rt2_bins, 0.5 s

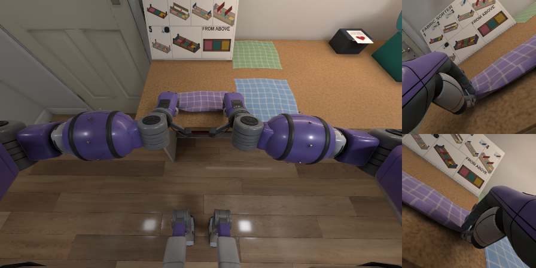R 506 -99 21, 43 -1 -90, 90 -1 43, 0, tips 15 41 123, 21 54 125, 4 56 125, -13 51 122. L 507 99 21, 43 0 -90, -90 1 -43, 0, tips 16 -44 122, 21 -58 124, 5 -59 124, -12 -56 122. Base. Head 0 62. Camera 170 0 444, 47 0 -88, 0 -100 0

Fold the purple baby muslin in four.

0 131 128 129 128 128 128 209 127 110 132 128 142 130 128 138 130 128 140 128 131 128 130 128 128 128 197 128 146 132 128 117 131 128 120 130 128 119 128 128 128 128 128 128
